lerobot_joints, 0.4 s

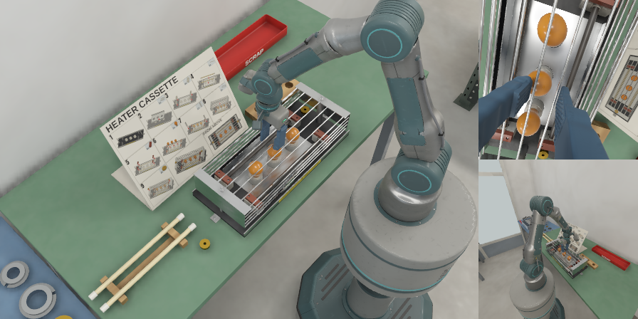R joints -16 18 123 0 39 105, 446 121 110, 1 1 -100, 100 1 1, 38. Torso joints 173. Base. Camera -171 858 1347, 41 -41 -82, -72 -69 -2
{"j1.pos": -16.1, "j2.pos": 17.6, "j3.pos": 123.0, "j4.pos": 0.4, "j5.pos": 38.8, "j6.pos": 105.2, "grip.pos": 42, "t1.pos": 172.9, "forward.pos": 0.0, "left.pos": 0.0, "turn_left.pos": 0.0}

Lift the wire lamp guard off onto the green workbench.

{"j1.pos": -16.3, "j2.pos": 18.1, "j3.pos": 123.8, "j4.pos": 0.3, "j5.pos": 37.5, "j6.pos": 105.4, "grip.pos": 24, "t1.pos": 172.9, "forward.pos": 0.1, "left.pos": 0.1, "turn_left.pos": 0.0}
